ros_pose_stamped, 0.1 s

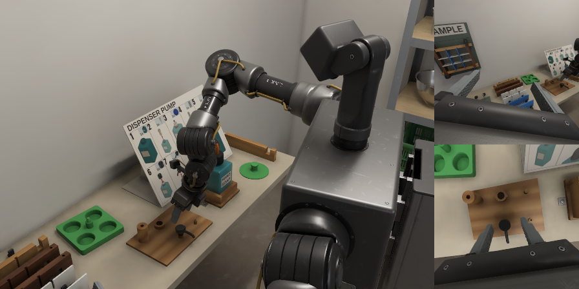R 497 -185 876, 34 -6 -94, -17 -99 0, 59. L 423 391 1168, 83 -56 -7, -54 -76 -36, 110. Camera 14 769 1758, 31 -80 -52, -93 -37 1
right_pose: {position: {x: 0.4969, y: -0.1847, z: 0.8760}, orientation: {x: 0.981, y: -0.082, z: 0.175, w: 0.015}}
right_gripper: {position: 0.0586}
left_pose: {position: {x: 0.4232, y: 0.3911, z: 1.1676}, orientation: {x: 0.649, y: -0.338, z: 0.677, w: 0.078}}
left_gripper: {position: 0.1100}

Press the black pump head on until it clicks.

right_pose: {position: {x: 0.4981, y: -0.1748, z: 0.8558}, orientation: {x: 0.981, y: -0.048, z: 0.189, w: 0.008}}
left_pose: {position: {x: 0.4231, y: 0.3911, z: 1.1676}, orientation: {x: 0.649, y: -0.338, z: 0.677, w: 0.078}}
